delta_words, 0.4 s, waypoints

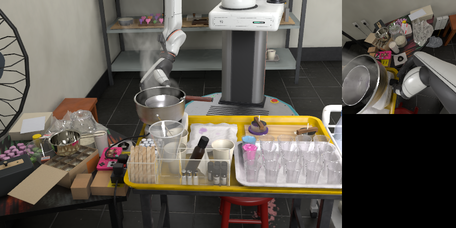R -73 600 1290, 25 61 -76, -87 48 10, 15, tips 21 41 176, 22 92 178, 9 62 105, -14 57 93, -30 55 84. Base. Camera 661, -2 44 90, 100 5 0

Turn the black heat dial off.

R right 6 down 13 near 16 tipaway 0 open 2t500499501i500502500m500500500r500500501l500500500 B500500500
